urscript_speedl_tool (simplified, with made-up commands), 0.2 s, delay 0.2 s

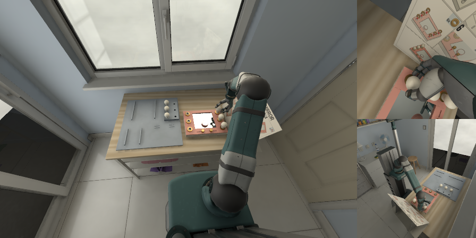R 313 682 635, -59 80 9, 79 60 -12, 42, tips 15 19 124, 25 74 125, 6 76 125. Base. Head -5 52. Camera 1528, 0 79 62, 100 0 0

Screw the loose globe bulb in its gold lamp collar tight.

speedl(in_tool([0.003, 0.001, -0.001, 0.00, -1.27, -1.67]), a=5)
rq_move(141)
set_thumb([0.000, 0.000, 0.000])
set_index([-0.005, 0.004, 0.000])
set_middle([0.000, 0.000, 0.000])
set_base([0.000, 0.000, 0.00])
set_head([0.00, 0.00])
